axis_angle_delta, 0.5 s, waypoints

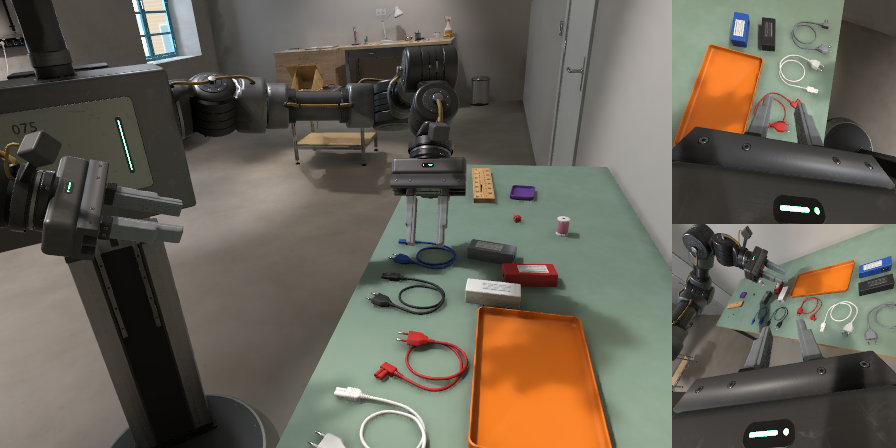R 502 98 1149, 6 91 -40, 90 -22 -37, 34. L 537 439 1038, 49 -44 -76, -68 -73 -2, 32. Camera 1034 64 1355, -82 38 -42, 45 89 -8

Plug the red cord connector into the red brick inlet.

right position: 2.0 11.2 3.1; rotation: 0.10 0.62 -0.78 29.0
left position: 0.9 -7.3 -9.7; rotation: 0.66 0.46 -0.60 35.7
